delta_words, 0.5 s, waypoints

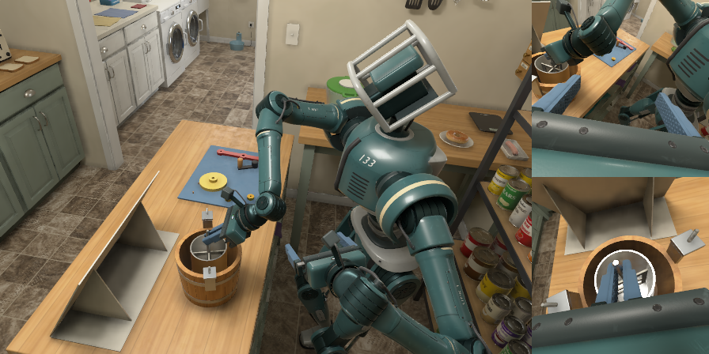R -111 720 674, -76 65 8, 11 1 99, 9. L 143 580 537, -23 35 91, 96 -8 27, 110. Base. Camera 1772, 4 60 80, 100 -6 0

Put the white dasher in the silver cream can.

R right 0 open 33 L right 0 B500500500
